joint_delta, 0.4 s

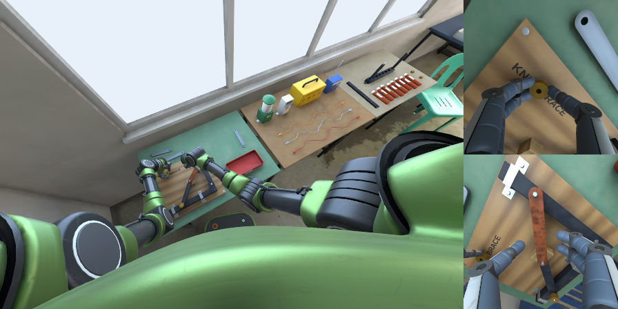R joints -41 18 64 16 -44 155, 479 160 924, -1 0 -100, -51 -86 1, 49, tips 0 -34 145, 12 33 147, -12 33 147. L joints 23 8 65 37 -53 111, 508 347 852, -4 2 -100, 87 -49 -4, 18, tips 0 17 144, 12 -17 146, -12 -19 146. Torso joints 843. Base. Camera 95 -9 1827, 43 -8 -90, -18 -98 0

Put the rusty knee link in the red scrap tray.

R500500499500500500501t500500500i500500501m500500501 L480492602457435588485t500478490i500519492m500519492 B500500500
